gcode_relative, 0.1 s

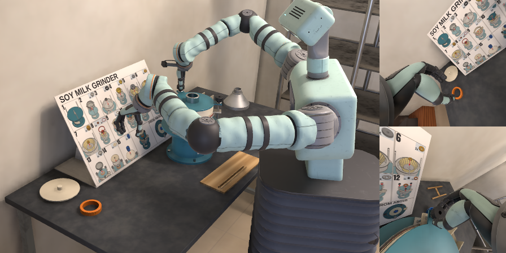R 523 -394 266, 0 0 -100, 8 -100 0, 24, tips 11 20 104, 20 57 105, 5 56 105. L 622 84 287, 0 1 -100, -96 27 1, 39, tips 13 -13 104, 20 -65 106, 5 -65 105. Base. Camera 307 1327 978, 9 -88 -46, -99 -12 5

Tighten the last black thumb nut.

T1 G91 G1 X-0.5 Y0.1 Z-0.2 A-0.1 B0.0 C-1.1 S25.8
T1 M100 (thumb) 0.3 -0.9 -0.1
T1 M100 (index) -0.5 1.3 0.0
T2 G91 G1 X0.0 Y-0.3 Z0.1
